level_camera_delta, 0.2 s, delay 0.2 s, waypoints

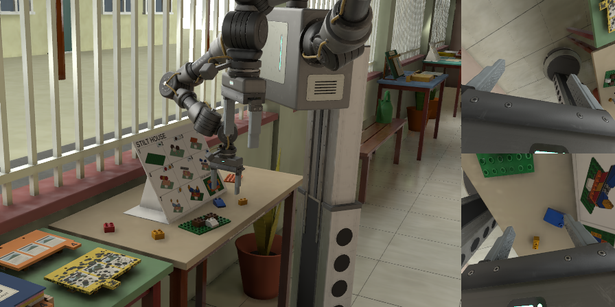R 6 645 1918, 0 100 0, -85 0 53, 86. L 30 259 1114, 0 100 0, -39 0 92, 110. Base. Camera 725, 1 26 97, 100 -4 0

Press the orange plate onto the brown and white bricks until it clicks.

R528494576500491500500 L501500500500500500500 B500500500
